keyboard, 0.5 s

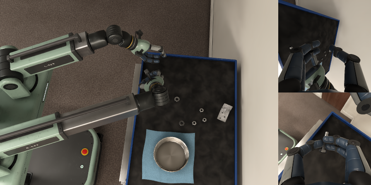R 7 1310 639, -17 71 69, 86 -24 46, 1, tips 0 -11 130, 12 4 129, -12 9 131. L 53 1202 685, 74 67 -4, 67 -75 -3, 24, tips 0 21 145, 12 -20 147, -12 -20 147. Camera 1368, -3 92 39, 100 3 0

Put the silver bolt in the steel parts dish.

R> d22 r22 s70 e16 x1
